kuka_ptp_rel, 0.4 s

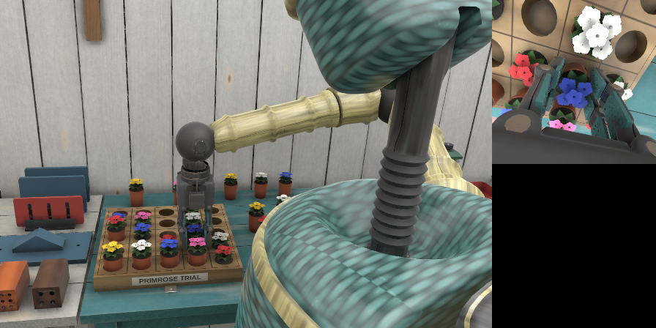R joints 111 43 72 120 102 79 -81, 623 -106 915, 0 0 -100, -43 -90 0, 38. Torso joints 544. Base. Camera -198 382 1475, 74 -56 -37, -59 -81 5

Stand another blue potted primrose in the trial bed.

PTP_REL {A1 0.01, A2 0.03, A3 0.01, A4 0.07, A5 0.01, A6 -0.01, A7 0.02}
GRIP(52.8)
